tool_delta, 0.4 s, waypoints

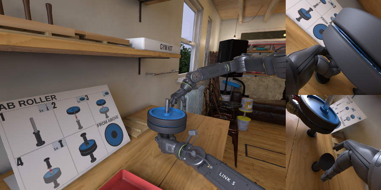R 196 261 775, 0 100 0, -95 0 -31, 81, tips 12 -11 103, 20 86 105, 5 90 105, -8 34 55, -18 32 50. L 108 326 602, 8 9 99, 99 -7 -8, 25, tips 13 -20 104, 21 -56 105, 5 -58 105, -9 -36 47, -18 -35 43. Base. Camera 1208, 0 23 97, 100 -2 0

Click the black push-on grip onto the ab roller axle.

R499500514500500500498t500505501i500496500m500493500r500500500l501500499 L498500500500500500485t502468487i497518493m500515494r500500500l500500500 B500500500
